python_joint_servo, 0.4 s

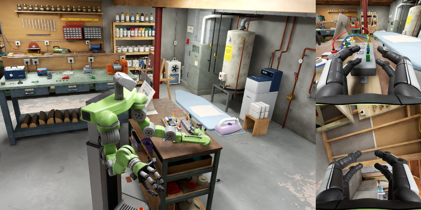R joints 41 -7 96 54 39 -72 22, 579 -536 393, 90 -42 -11, 0 -24 97, 30, tips 18 -23 147, 18 23 147, -18 23 147, -18 -23 147. L joints 25 27 42 16 44 129 -44, 421 629 91, -62 79 0, 78 62 -4, 39, tips 19 28 147, 18 -27 146, -18 -27 147, -18 28 147. Torso joints 584. Base. Camera 871 -1230 1091, -37 84 -39, 91 42 4
right.servo_j([0.717, -0.128, 1.683, 0.950, 0.674, -1.254, 0.377])
right.gripper.move(0.030)
right.move_thumb(0.018, -0.023, 0.147)
right.move_index(0.018, 0.023, 0.147)
right.move_middle(-0.018, 0.023, 0.147)
right.move_ring(-0.018, -0.023, 0.147)
left.servo_j([0.441, 0.474, 0.730, 0.283, 0.775, 2.256, -0.768])
left.gripper.move(0.039)
left.move_thumb(0.019, 0.028, 0.147)
left.move_index(0.018, -0.027, 0.146)
left.move_middle(-0.018, -0.027, 0.147)
left.move_ring(-0.018, 0.028, 0.147)
torso.move(0.584)
base.move(0.000, 0.000, 0.000)

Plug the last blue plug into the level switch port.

right.servo_j([0.718, -0.128, 1.672, 0.964, 0.676, -1.257, 0.378])
left.servo_j([0.295, 0.590, 0.721, 0.296, 0.779, 2.533, -1.219])
left.gripper.move(0.056)
left.move_thumb(0.019, 0.036, 0.147)
left.move_index(0.018, -0.036, 0.146)
left.move_middle(-0.018, -0.036, 0.147)
left.move_ring(-0.018, 0.036, 0.146)
torso.move(0.585)
